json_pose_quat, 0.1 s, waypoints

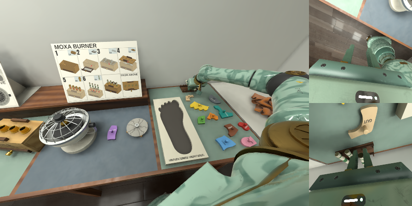R 544 -588 49, 45 -21 -87, 45 89 2, 16. L 384 365 260, 0 2 -100, -20 -98 -2, 38. Base. Head -32 45. Camera 165 -43 504, 61 -37 -70, -52 -85 0
{"right": {"position": [0.544, -0.588, 0.049], "rotation": [0.253, 0.225, 0.940, -0.051], "gripper": 0.016}, "left": {"position": [0.384, 0.365, 0.260], "rotation": [0.008, -0.995, 0.102, 0.001], "gripper": 0.038}, "base": [0.000, 0.000, 0.000], "head": [-0.551, 0.780]}

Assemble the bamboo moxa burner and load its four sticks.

{"right": {"position": [0.536, -0.548, 0.076], "rotation": [0.203, 0.325, 0.923, -0.041], "gripper": 0.000}, "left": {"position": [0.385, 0.365, 0.259]}, "base": [0.000, -0.001, -0.001], "head": [-0.549, 0.780]}
